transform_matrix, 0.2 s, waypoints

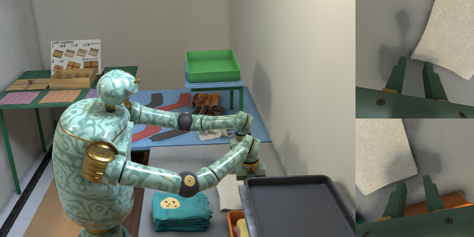R 645 -78 82, 7 2 -100, 99 -8 7, 28. L 645 175 70, 3 -1 -100, -99 -17 -3, 27. Base. Camera 424 -1491 1027, -4 92 -40, 100 2 -5
right matrix: 0.083 0.994 0.071 0.645 0.996 -0.084 0.018 -0.078 0.024 0.069 -0.997 0.082; gripper: 0.028
left matrix: 0.166 -0.986 0.030 0.645 -0.986 -0.167 -0.011 0.175 0.016 -0.028 -0.999 0.070; gripper: 0.027
base: 0.000 0.000 0.000

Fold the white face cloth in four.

right matrix: 0.151 0.984 0.091 0.632 0.988 -0.153 0.013 -0.092 0.027 0.088 -0.996 0.093; gripper: 0.031
left matrix: 0.319 -0.948 0.021 0.638 -0.947 -0.319 -0.023 0.175 0.029 -0.012 -1.000 0.074; gripper: 0.030
